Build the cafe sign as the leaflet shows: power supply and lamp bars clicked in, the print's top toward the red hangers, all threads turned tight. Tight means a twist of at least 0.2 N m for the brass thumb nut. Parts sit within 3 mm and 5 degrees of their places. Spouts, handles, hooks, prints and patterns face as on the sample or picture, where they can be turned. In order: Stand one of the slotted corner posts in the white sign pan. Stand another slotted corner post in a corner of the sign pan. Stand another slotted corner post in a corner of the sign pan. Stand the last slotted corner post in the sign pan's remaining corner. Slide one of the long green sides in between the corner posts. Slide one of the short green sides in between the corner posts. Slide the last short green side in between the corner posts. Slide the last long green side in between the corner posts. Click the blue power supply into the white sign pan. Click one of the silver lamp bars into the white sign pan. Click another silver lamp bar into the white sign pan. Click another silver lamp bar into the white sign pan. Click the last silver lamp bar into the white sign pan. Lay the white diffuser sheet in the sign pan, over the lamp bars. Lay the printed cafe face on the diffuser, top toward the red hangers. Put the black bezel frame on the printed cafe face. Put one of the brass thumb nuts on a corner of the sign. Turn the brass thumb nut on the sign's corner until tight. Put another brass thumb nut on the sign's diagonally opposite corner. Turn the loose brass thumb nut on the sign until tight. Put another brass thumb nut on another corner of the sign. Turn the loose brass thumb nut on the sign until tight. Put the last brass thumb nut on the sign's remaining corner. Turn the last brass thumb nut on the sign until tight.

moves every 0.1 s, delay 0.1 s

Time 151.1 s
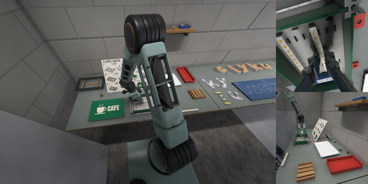C550 R505664360539592508485498599012e502524320 E492550

R502506500
R501502500
R500500500
R500498500
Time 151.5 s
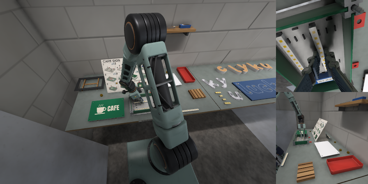C551 R505664359539592508485498599012e503524318 E492550

R500497500
hold
hold
R500498500499500500510
R500500500499500500504
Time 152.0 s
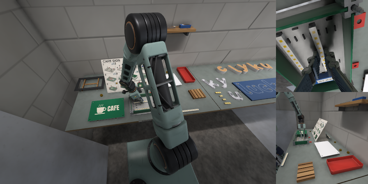C551 R506664359538592507485499599012e503524318 E492550

hold
hold
hold
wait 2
R500493500
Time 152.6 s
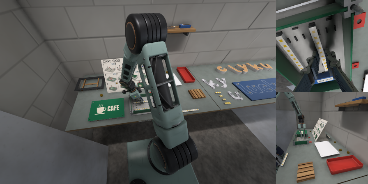C551 R505664360539592507485499599017e503524319 E492550

R500485501500502500500
R498481504500507500500
R497482508500513500500
R496482510500517500500
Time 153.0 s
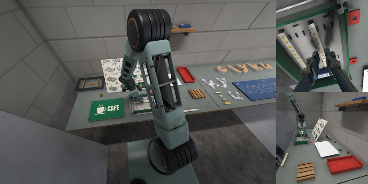C551 R505659360539592505489499599017e505522317 E492550

R496483511500519500500
R496484511500519500500
R496485512500519500500
R496486511500519500500
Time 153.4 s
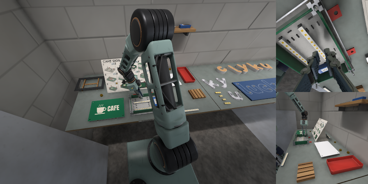C551 R503651365538592495516499599017e507522318 E492550

R496486511500519499500
R496486512500519499500
R496486512500519500500
R496487511500519500500
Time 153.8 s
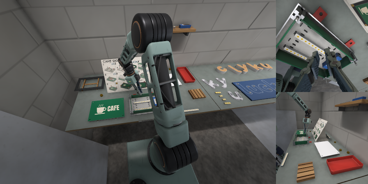C551 R501644370536592484544499590017e507525321 E492550

R496487511500519500500
R495487511500519500500
R495488511500519500500
R495488512500519500500
